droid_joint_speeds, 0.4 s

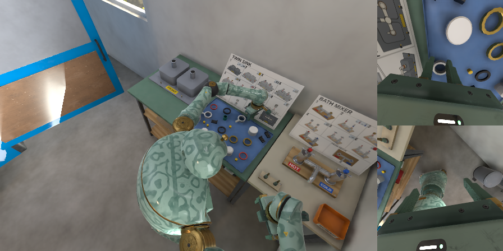R joints 136 50 -87 126 -99 123 -143, 366 -189 292, 0 0 -100, 0 -100 0, 110. L joints 105 59 -97 78 123 -101 -14, 568 429 78, -1 0 -100, -90 -43 1, 29. Torso joints 220. Base. Camera 92 -250 1067, 4 56 -83, 99 -12 -3

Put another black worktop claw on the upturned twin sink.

[-0.01, 0.00, 0.00, 0.00, 0.00, -0.01, 0.01, 0.00, -0.03, -0.77, -0.02, -0.72, 0.06, 0.02, -0.13, 0.74, 0.002, 0.000, 0.000, 0.000]
